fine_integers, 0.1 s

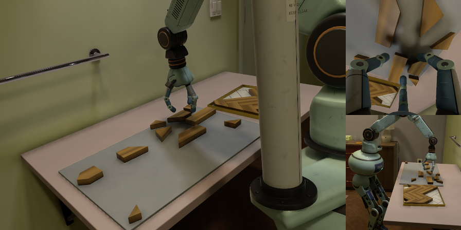R 527 77 87, -2 -10 -100, 97 23 -4, 69, tips 0 -43 146, 37 21 146, -36 21 147. Base. Camera -357 463 478, 86 -32 -40, -39 -92 -9
52655,7724,8730,19153,24296,-1368,6852,0,-4252,14641,3666,2121,14640,-3645,2067,14654,0,0,0

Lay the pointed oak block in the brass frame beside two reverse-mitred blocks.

50201,13778,8717,19096,24471,-1109,6854,0,-4275,14643,3670,2135,14633,-3721,2030,14658,-5,-17,0
